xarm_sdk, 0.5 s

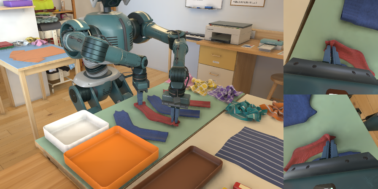R 299 -49 25, -1 0 -100, -86 51 1, 3. L 526 -69 24, -1 -1 -100, -92 -40 1, 4. Base. Camera 1040 -816 565, -62 66 -42, 73 69 -1
right.set_servo_cartesian([299.3, -49.2, 24.7, 179.5, -0.1, -120.4])
right.set_gripper_position(24)
left.set_servo_cartesian([526.3, -68.6, 24.5, 179.2, 0.0, -66.7])
left.set_gripper_position(34)
base.move(0.0, 0.0, 0.0)

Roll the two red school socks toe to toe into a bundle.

right.set_servo_cartesian([302.4, -47.0, 53.1, 179.5, -0.1, -120.4])
right.set_gripper_position(3)
left.set_servo_cartesian([524.0, -66.4, 53.8, 179.7, 0.2, -66.8])
left.set_gripper_position(0)
base.move(-0.2, -0.2, 0.0)
